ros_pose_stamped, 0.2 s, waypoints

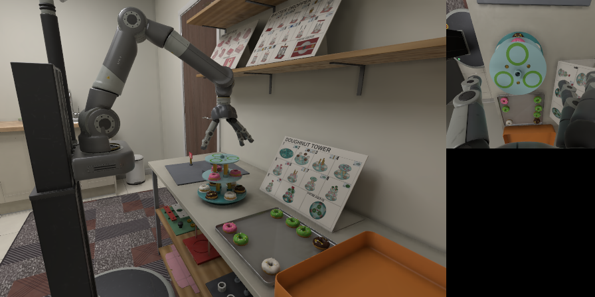R 543 -94 1018, 0 0 -100, 99 -11 0, 152, tips 0 -93 176, 30 124 157, 0 91 178, -30 123 158. Base. Camera 52 -991 1246, 46 85 -24, 88 -48 0
pose: {position: {x: 0.5425, y: -0.0935, z: 1.0177}, orientation: {x: 0.745, y: 0.667, z: 0.001, w: 0.000}}
gripper: {position: 0.1523}
thumb: {thumb_x: 0.0000, thumb_y: -0.0934, thumb_z: 0.1759}
index: {index_x: 0.0303, index_y: 0.1238, index_z: 0.1573}
middle: {middle_x: 0.0000, middle_y: 0.0911, middle_z: 0.1783}
ring: {ring_x: -0.0303, ring_y: 0.1230, ring_z: 0.1584}
base: {forward: 0.0000, left: 0.0000, turn_left: 0.000}

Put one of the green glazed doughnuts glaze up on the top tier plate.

pose: {position: {x: 0.5422, y: -0.0946, z: 1.0173}, orientation: {x: 0.745, y: 0.667, z: 0.001, w: 0.000}}
thumb: {thumb_x: 0.0000, thumb_y: -0.0905, thumb_z: 0.1760}
index: {index_x: 0.0303, index_y: 0.1245, index_z: 0.1567}
middle: {middle_x: 0.0000, middle_y: 0.0877, middle_z: 0.1782}
ring: {ring_x: -0.0303, ring_y: 0.1243, ring_z: 0.1570}
